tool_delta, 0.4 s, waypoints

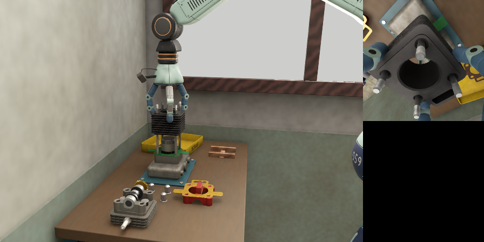R -38 223 969, 0 100 0, -13 0 99, 85, tips 0 -56 146, 40 25 146, -42 26 146. Base. Camera 411, 0 25 97, 100 -1 0

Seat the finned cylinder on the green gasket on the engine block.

R500499517500500500485t500537492i458474479m542474482 B500500500
